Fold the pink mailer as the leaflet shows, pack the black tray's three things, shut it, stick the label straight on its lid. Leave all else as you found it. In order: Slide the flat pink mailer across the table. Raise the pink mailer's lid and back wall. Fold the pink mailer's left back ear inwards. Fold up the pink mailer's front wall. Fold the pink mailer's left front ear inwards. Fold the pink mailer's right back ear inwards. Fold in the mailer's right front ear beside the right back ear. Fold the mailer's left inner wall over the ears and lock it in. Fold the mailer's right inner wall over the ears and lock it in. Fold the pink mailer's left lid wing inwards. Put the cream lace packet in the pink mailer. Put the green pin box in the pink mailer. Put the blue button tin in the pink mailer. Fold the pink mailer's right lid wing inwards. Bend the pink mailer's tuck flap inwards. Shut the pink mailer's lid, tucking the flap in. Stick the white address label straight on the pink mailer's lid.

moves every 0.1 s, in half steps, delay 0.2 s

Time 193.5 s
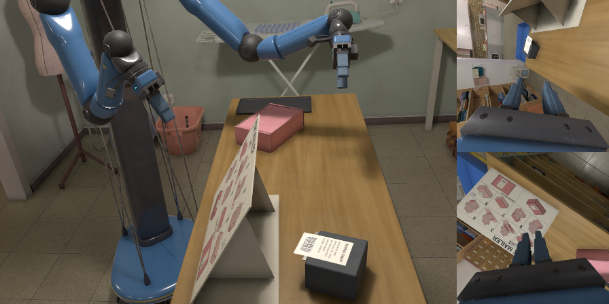C529 R449621515548583471460550577013e384631572 L569617546486553417509585553040e508610629

R500500497 B517490478
L496504484 B523486471
B527484466
B529482463
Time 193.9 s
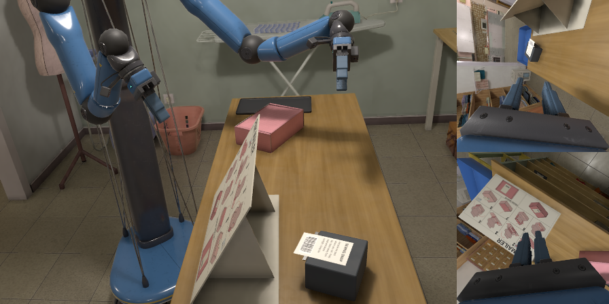C529 R444620509546583468464551578013e380631566 L565616535482552417512585551040e508610615

B530482461
B529482461
B528483462
B526484465
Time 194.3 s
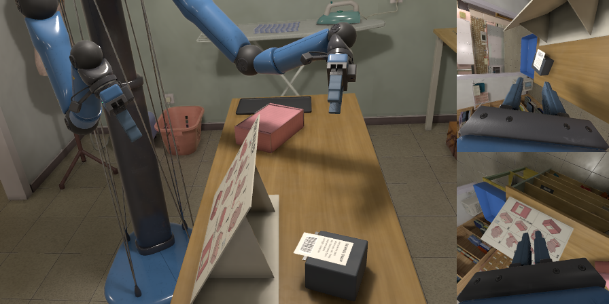C529 R427621487543583463474550582013e371631552 L551617497473553420518585550040e504610586

B523486469
B519489475
B514492482
B508495489
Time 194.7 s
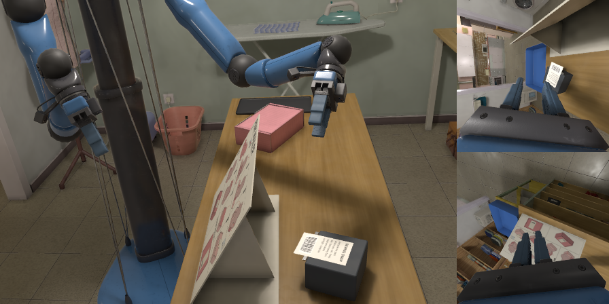C529 R411621471539583459482550585013e363631542 L535617469465553423523585548040e498610563

hold
hold
hold
hold
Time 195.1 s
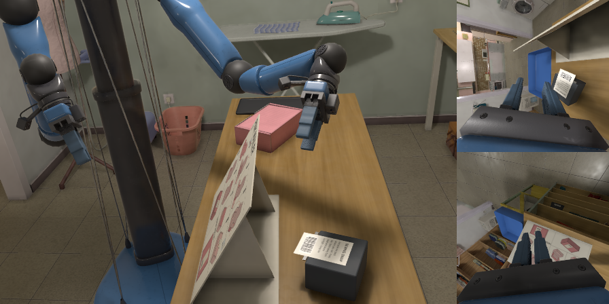C529 R406621467537583458484550585013e361631541 L530617462462553424524585547040e497610559

hold
hold
hold
hold
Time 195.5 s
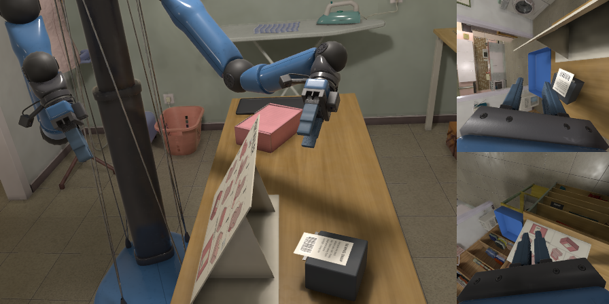C529 R407621468537583458484550585013e361631541 L530617463462553424524585547040e497610559

hold
hold
R500500500 L500500500
R499508499e500508500 L499508499e500508500
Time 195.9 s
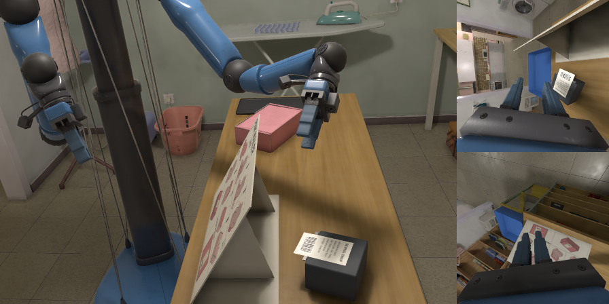C529 R407621468537583458484550585013e361631541 L530617462462553424524585547040e497610559

R499522499e500520500 L499520499e500522500
R500532500e500534500 L500532500e500534500
R501540501e499540501 L500542500e500540500
R501550501e496544507 L501550501e499544501
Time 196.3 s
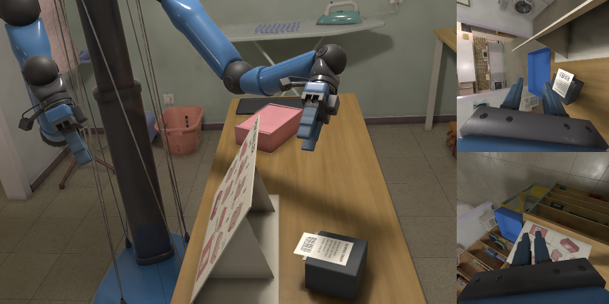C529 R407624468537583458484550585013e361636541 L530620462462553424524585547040e496614559

R500550500e497544506 L500548500e499544501
R500542500e499542501 L499542501e500542500
R499538501e500540500 L499538501e500540500
R499538501e500540500 L500538500e500540500
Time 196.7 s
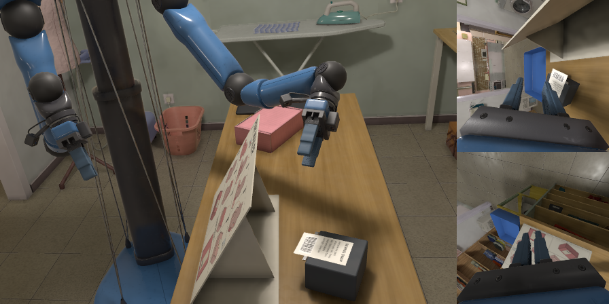C529 R407635468537583458484550585013e360645542 L530631462462553424524585547040e496624559

R500540500e500540500 L500540500e500540500
R500538500e501540499 L500536500e500540500
R500540500e500540500 L500538500e500540500
R500540500e500540500 L500540500e500540500
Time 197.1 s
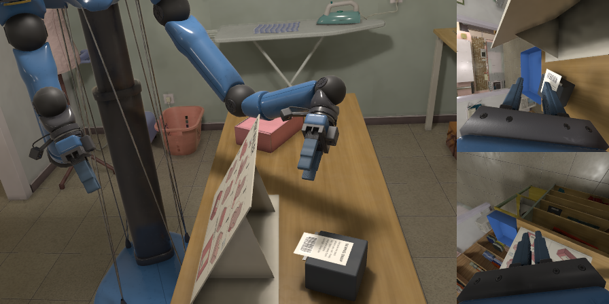C529 R407643468537583458484550585013e360652542 L530639462462553424524585547040e496630559

R499540501e500540500 L499540501e500540500
R499538501e500540500 L499538501e500540500
R500538500e500540500 L500538500e500540500
R500538500e501540499 L500538500e500540500
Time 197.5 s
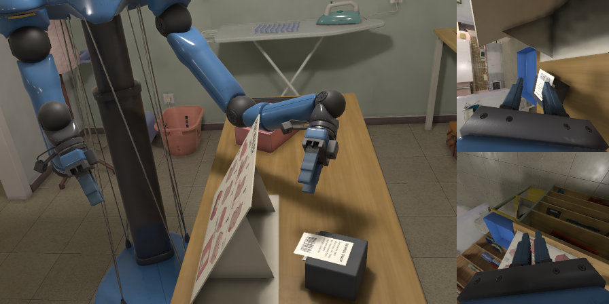C529 R407653468537583458484550585013e360663542 L530649462462553424524585547040e496642559

R500532500e503538494 L500532500e501538499
R500522500e504532490 L500522500e503534497
R500510500 L500510500
hold
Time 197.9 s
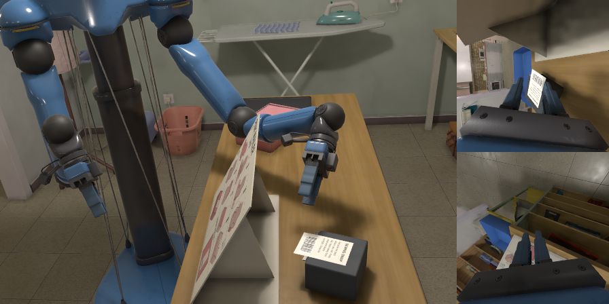C529 R407661468537583458484550585013e361671541 L530657462462553424524585547040e496650559

hold
hold
hold
L500508497496500501486
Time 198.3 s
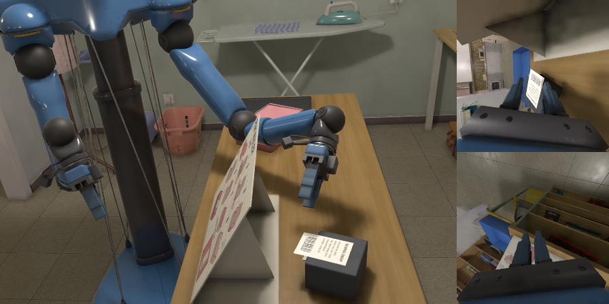C529 R407661468537583458484550585013e361672541 L530657462462553424524585547040e497650559

L500516494490500504500
L500526489482500510500
L500532483475500514500
L501540482473498516500
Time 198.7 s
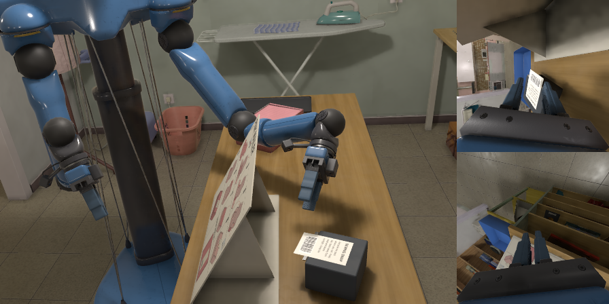C529 R407661468537583458484550585013e361672541 L530659461461548421522588542040e496652560

L501540482472498514500
L498536482475498512500
L497528480482498510500
L491518477489500506500
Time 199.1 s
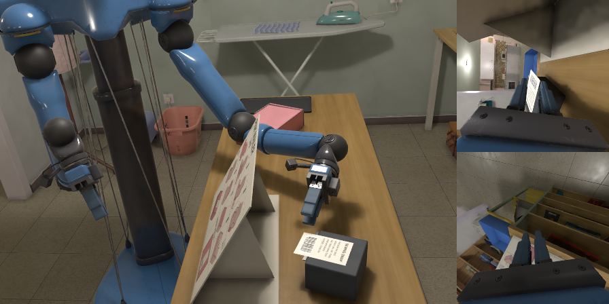C529 R407661468537583458484550585013e361672541 L530668457457526413512597523026e496652561

L488510475494500503500
L487506476
L489504480
L493504484
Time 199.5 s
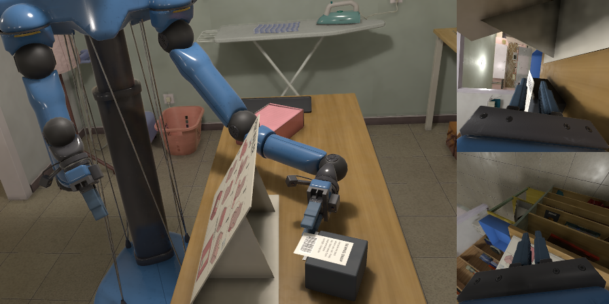C529 R407661468537583458484550585013e361672541 L529672452457517411507599515026e497649558

L496500490
L497500494
hold
hold
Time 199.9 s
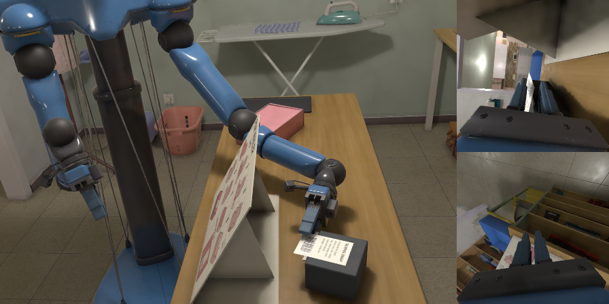C529 R407661468537583458484550585013e361672541 L527673449457517411508598516026e497648556

L499500501500500500474
hold
hold
L500498500
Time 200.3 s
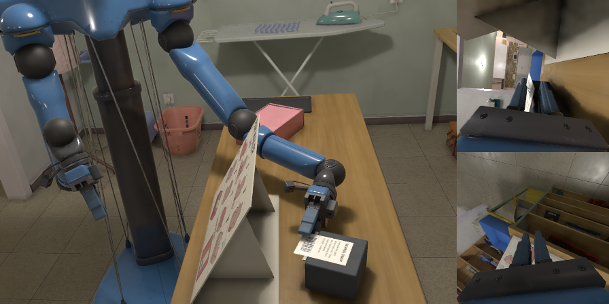C529 R407661468537583458484550585013e361672541 L527673449457517411508598516016e496648556

hold
hold
hold
hold
hold
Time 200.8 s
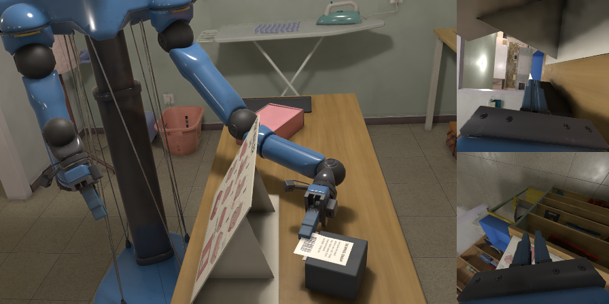C529 R407661468537583458484550585013e361672541 L527672448457517411508599515000e497648556

R500500500
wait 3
L501502501
L501496501
L503488500
L504478499
L506468497
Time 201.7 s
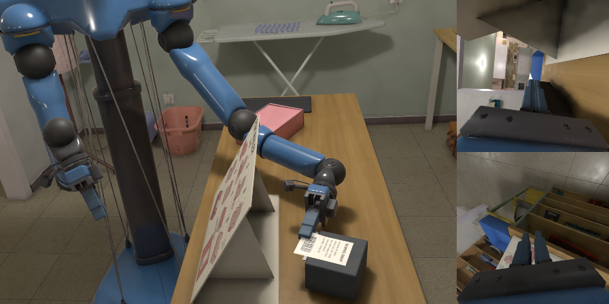C529 R407661468537583458484550585013e361672541 L527671448457517412508598516000e496648556

L508462497
L510458496
L511454494
L514450494
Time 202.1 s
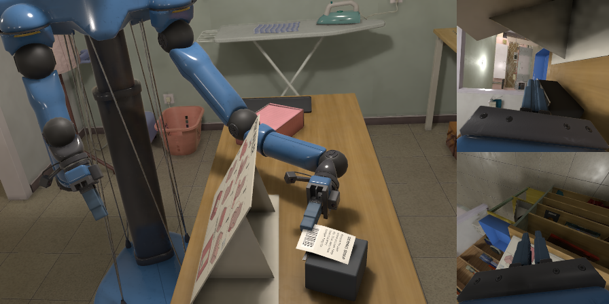C529 R407661468537583458484550585013e361672541 L529663448457518411508598516000e497647556

L514448494
L511460494
L507474496
L504486499
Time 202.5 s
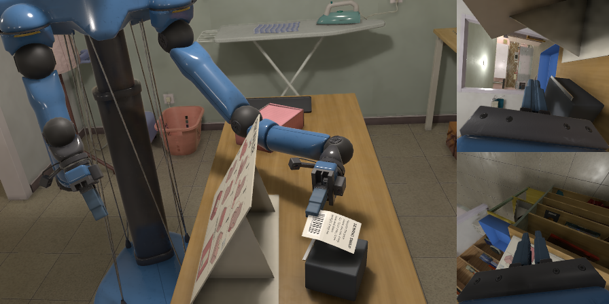C529 R407661468537583458484550585013e361672541 L532653446457518411508598516000e500644554

hold
hold
hold
B497502504
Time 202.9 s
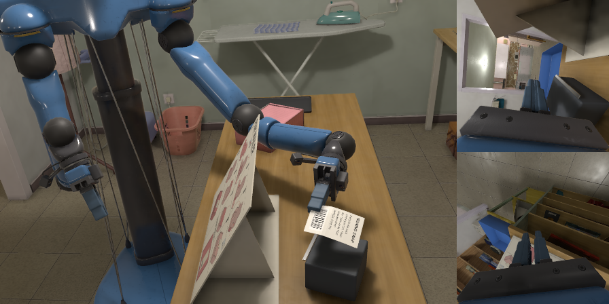C529 R407661468537583458484550585013e361672541 L532651446457518411508598516000e500643554

B491506511
B483510519
B476514526
B470518533
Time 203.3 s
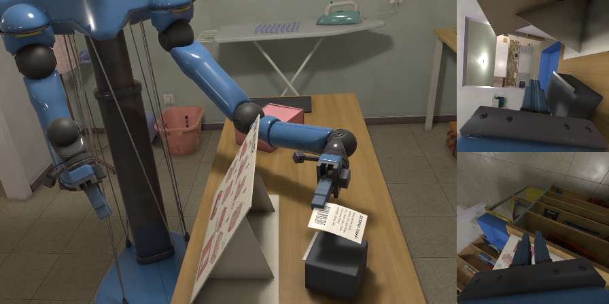C529 R410662470539583459483550585013e362672542 L536652451459518411507598516000e501643557

B465521540
B461523545
L499498501 B458525549
B455526552
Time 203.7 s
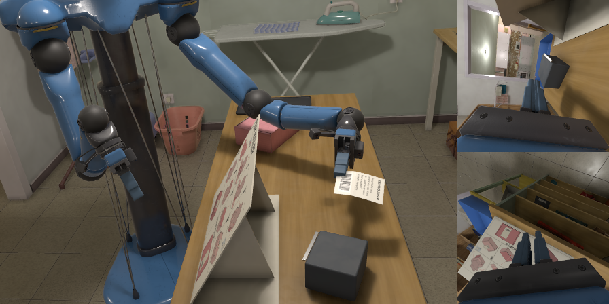C529 R432661493543583464472550582013e375672559 L559652491471518406505598517000e511643593

B452527555
B450528556
B450528556
B451528555
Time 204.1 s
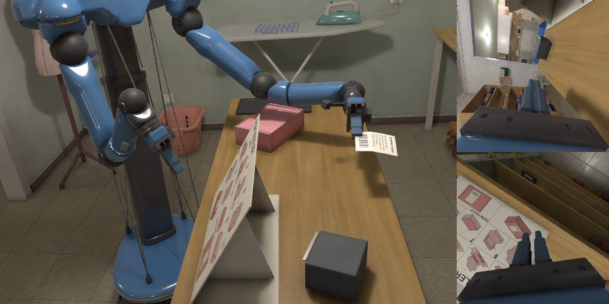C529 R455661526549583472458550576013e388672581 L581652544487518402502598517000e516643637

B454527554
B457525550
B460523546
B465521541
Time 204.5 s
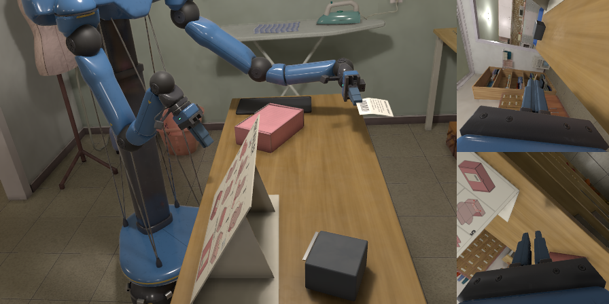C529 R472661561553583480447550568013e397672604 L593651601503517402499598517000e514643681

B470518535
B476514528
B482511521
B489507513
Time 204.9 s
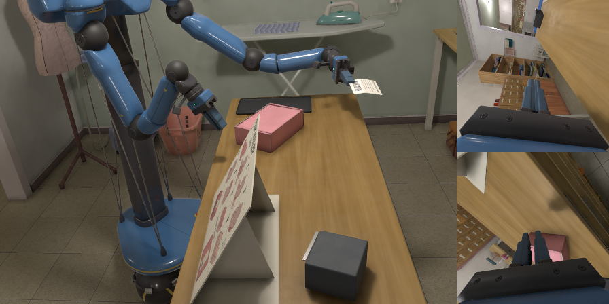C529 R479661585554583485440550562013e401672618 L596651636513517402498599517000e510643704

B496503505
hold
hold
hold
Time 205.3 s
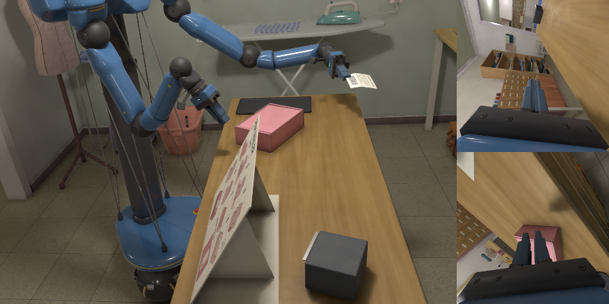C529 R481661592555583487438550560013e402672624 L596651647516517403497598517000e507643716

hold
hold
R499496501 L499496501
R500486500e500486500 L499486499e500486500
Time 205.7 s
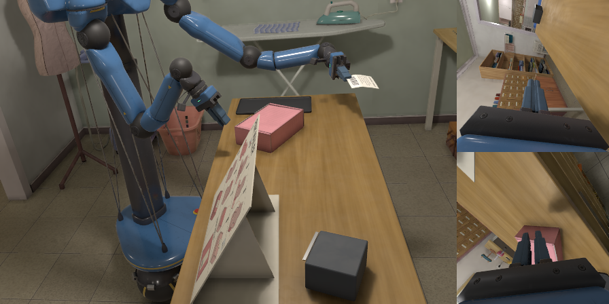C529 R481661591555583487438550560013e402672624 L596651646516517403497598517000e507643715

R501470499e500470500 L500472497e500468500
R500456500e501458499 L500456500e500458500
R497448500e506456497 L499446501e500458500
R499450501e506456497 L499448501e500458500
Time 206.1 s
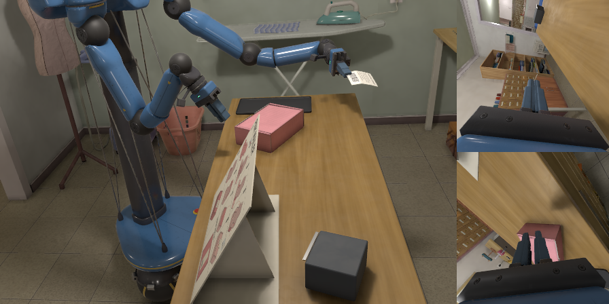C529 R482655591555583487438550560013e402666624 L596645646516517403497598517000e507638715

R500456500e501458499 L499456501e500460500
R500460500e500460500 L500460500e500460500
R500460500e499460501 L500462500e500460500
R500460500e499460501 L500460500e500458500
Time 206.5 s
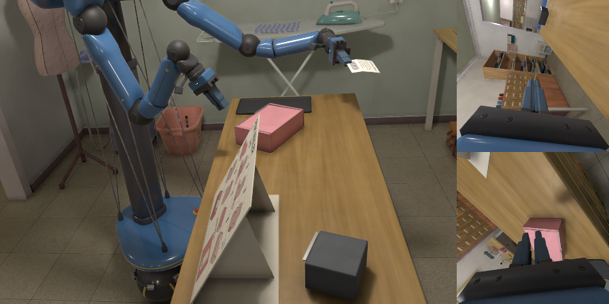C529 R481645591555583487438550560013e403656623 L596635646516518403497598517000e507628715

R499464501e496460501 L500462500e500458500
R499474501e489466506 L499472501e500460500
L499488501
hold
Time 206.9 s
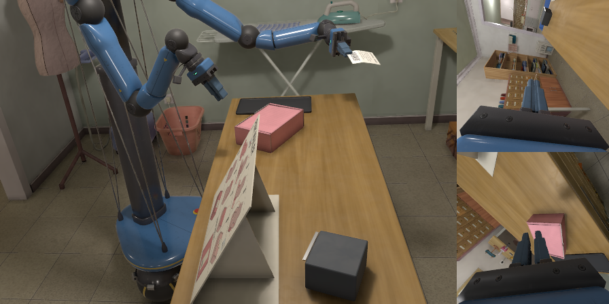C529 R481637591555583487438550560013e402648624 L596627646516517403497598517000e507619715

hold
R501496499
hold
L496498499
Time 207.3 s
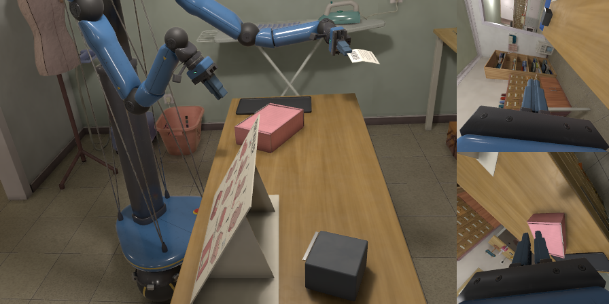C529 R481637591555583487438550560013e402647624 L596627646516518403497598517000e507619716

L480502494501504499500
L460510489503512500500
L432518481504520499500
L408524474507526499500
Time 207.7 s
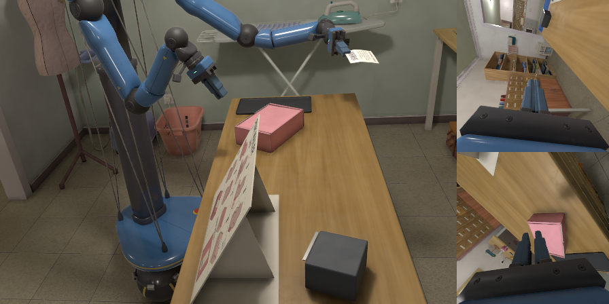C529 R481637591555583487438550560013e402647624 L593628645514518403498598518000e506620715

L392528470508530497500
L385528468508532497500
L382532468508532497500
L384532470508534497500
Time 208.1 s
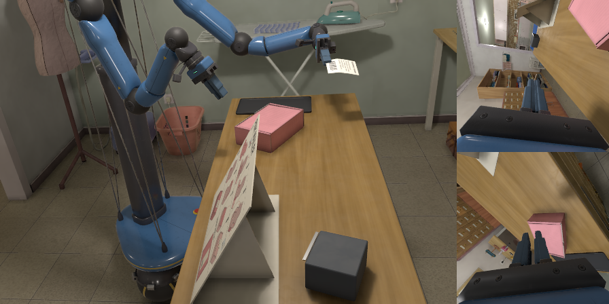C529 R481637591555583487438550560013e402647624 L570634638492524403504597524000e497630713

L385536471508534500500
L388538471508532500500
L388540471508532497500
R501500501 L387540473508534497500
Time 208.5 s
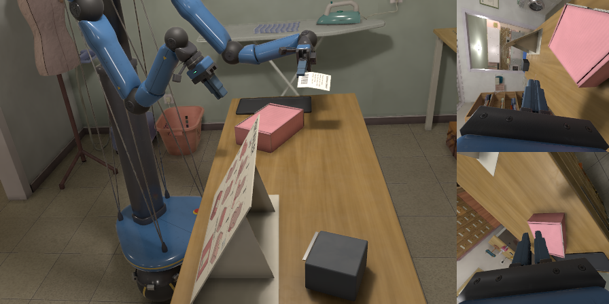C529 R481637591555583487438550560013e402647624 L548641632472530409511595528000e490635710

R513506507501500504500 L389540475508532497500
R530516512504498507500 L397542477507530499500
R554528522506498511500 L416544482506524500500
R574538533507498516500 L439546491506518500500
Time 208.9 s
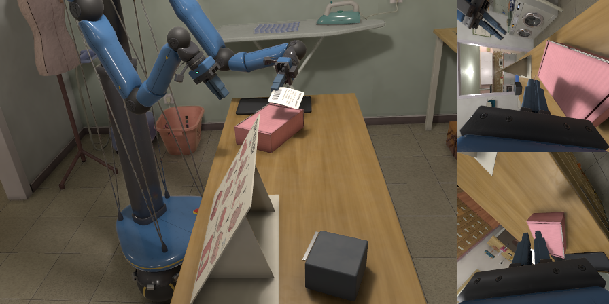C529 R485639593553584489436548561013e404646624 L520652625450537422521593531000e478641706

R587544538509496520500 L463546500503510500500
R589548537510496524500 L482542507500504500500
R587550538512496528500 L490536510
R584552538513496530500 L494528509
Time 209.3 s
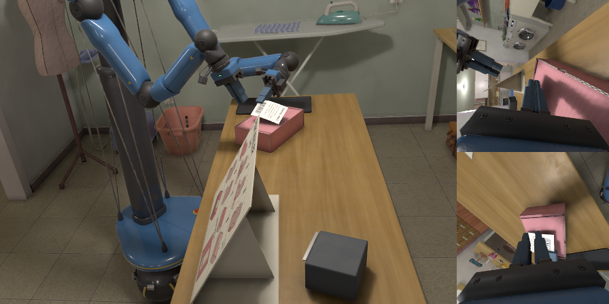C529 R502649601539592496429533562013e417640625 L511662624444539427524592531000e474644706

R577550533512498528500 L496520507
R570544529510498527500 L499512504
R555534524510498521500 L499504501
R537524517507498516500
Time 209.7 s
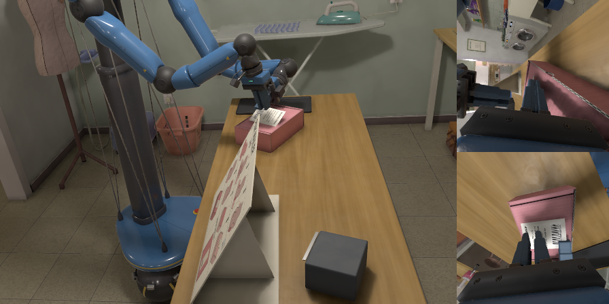C529 R519660608517598504422511562013e435625624 L510667626444539427524592531000e472644707

R518512510
R506502503
hold
R500498500500500500500
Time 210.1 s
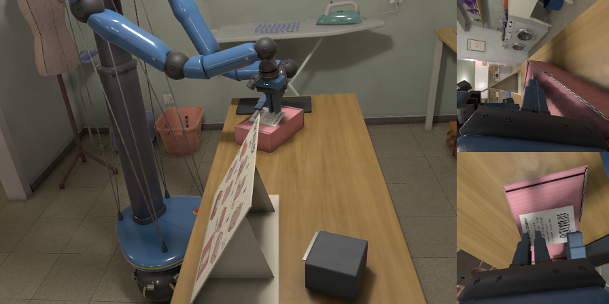C529 R525663611510599508421503561013e442617624 L510667626444539427524592531000e472645707

L500500500
hold
hold
hold
